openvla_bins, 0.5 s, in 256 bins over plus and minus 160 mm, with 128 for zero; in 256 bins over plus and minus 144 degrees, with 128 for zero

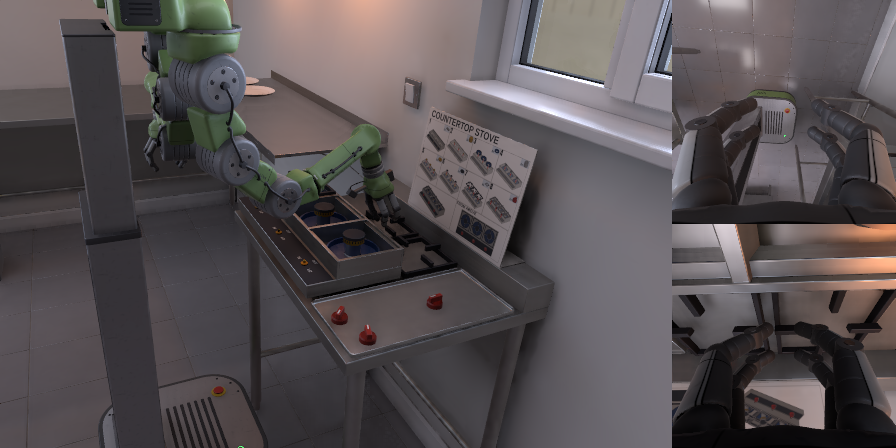R 143 -20 1565, 26 79 55, -43 -41 80, 22, tips 18 -19 147, 18 19 146, -18 20 147, -18 -19 147. L -541 -192 1745, -5 90 43, 88 -17 45, 60, tips 18 38 147, 18 -38 146, -18 -38 146, -18 38 146. Base. Camera 728, 5 -90 -43

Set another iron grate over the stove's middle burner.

127 127 129 128 128 128 44 128 128 128 128 128 128 128 128 128 128 128 128 127 128 129 128 128 128 121 128 128 128 128 128 128 128 128 128 128 128 128 128 129 128
